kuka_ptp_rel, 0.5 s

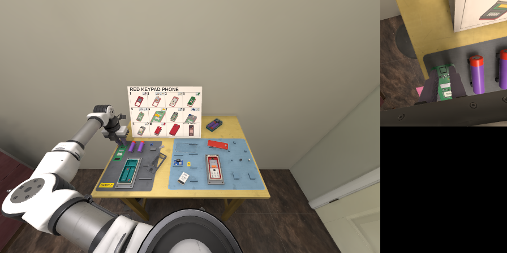R joints -77 89 92 76 91 87 1, 714 385 20, 0 0 -100, 0 -100 0, 21. Torso joints 589. Base. Head 0 43. Camera 253 0 586, 73 0 -68, 0 -100 0

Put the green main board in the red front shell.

PTP_REL {A1 0.07, A2 -0.40, A3 0.40, A4 -0.11, A5 0.31, A6 -0.45, A7 0.01}
GRIP(10.6)
